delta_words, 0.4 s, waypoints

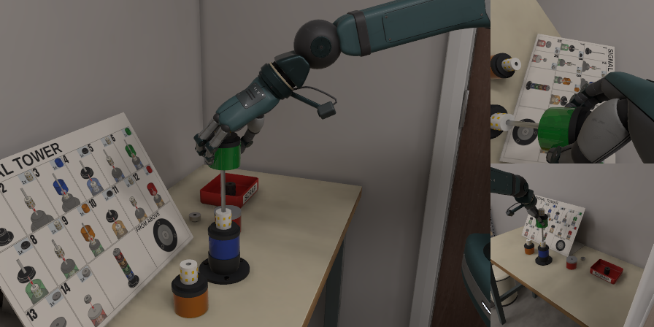R -36 266 803, -32 84 44, -81 0 -58, 51, tips 15 13 125, 24 79 126, 6 79 125. Camera 506, 0 34 94, 100 0 0

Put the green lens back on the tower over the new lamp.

R down 7 tipnear 1 cw 1 tipright 1 close 15t501515498i499491499m500492498
